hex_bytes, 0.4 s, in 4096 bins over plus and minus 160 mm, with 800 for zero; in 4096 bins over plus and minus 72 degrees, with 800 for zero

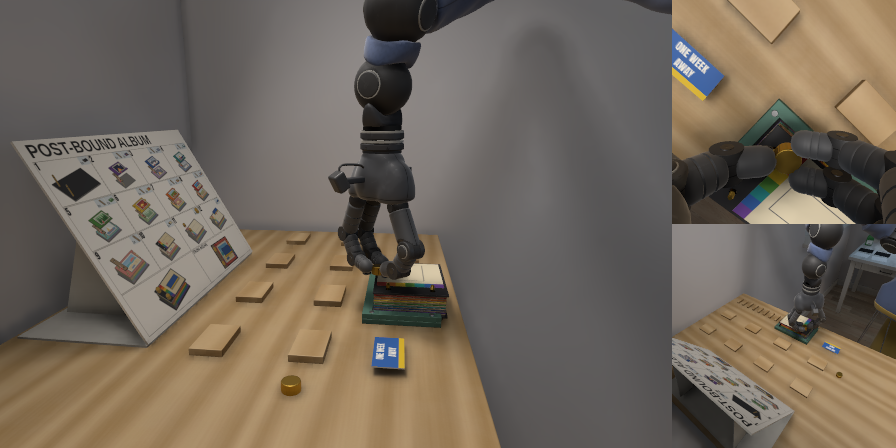R 63 227 638, 0 100 0, -53 0 85, 10, tips 0 -18 158, 15 15 159, -15 15 160. Base. Camera 295, 0 23 97, 100 1 0

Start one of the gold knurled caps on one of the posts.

6827907FF7FE807782FFF800800800800800800800800800800800800
